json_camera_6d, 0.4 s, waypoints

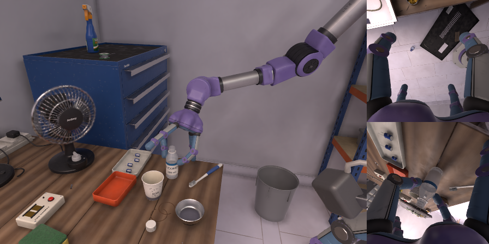R -38 127 805, -37 93 -7, 78 27 -56, 48, tips 0 -35 177, 145 0 158, 0 33 177, -145 0 158. L 193 194 165, -2 91 41, -38 -39 84, 195, tips 0 110 179, 110 0 179, 0 -110 179, -110 0 179. Camera 1132, 2 -91 -41
{"right": {"position": [-0.038, 0.127, 0.805], "rotation": [0.501, 0.263, 0.824, 0.781, 0.272, -0.562], "gripper": 0.048, "thumb": [0.000, -0.035, 0.177], "index": [0.145, 0.000, 0.158], "middle": [0.000, 0.033, 0.177], "ring": [-0.145, 0.000, 0.158]}, "left": {"position": [0.193, 0.194, 0.165], "rotation": [-0.925, 0.136, -0.354, -0.379, -0.392, 0.838], "gripper": 0.195, "thumb": [0.000, 0.110, 0.179], "index": [0.110, 0.000, 0.179], "middle": [0.000, -0.110, 0.179], "ring": [-0.110, 0.000, 0.179]}}

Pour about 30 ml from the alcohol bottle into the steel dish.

{"right": {"position": [-0.037, 0.129, 0.806], "rotation": [0.499, 0.269, 0.824, 0.781, 0.272, -0.562], "gripper": 0.023, "thumb": [0.000, -0.022, 0.173], "index": [0.136, 0.000, 0.165], "middle": [0.000, 0.016, 0.170], "ring": [-0.132, 0.000, 0.168]}, "left": {"position": [0.193, 0.194, 0.165], "rotation": [-0.925, 0.136, -0.355, -0.379, -0.392, 0.838], "gripper": 0.195, "thumb": [0.000, 0.110, 0.179], "index": [0.110, 0.000, 0.179], "middle": [0.000, -0.110, 0.179], "ring": [-0.110, 0.000, 0.179]}}
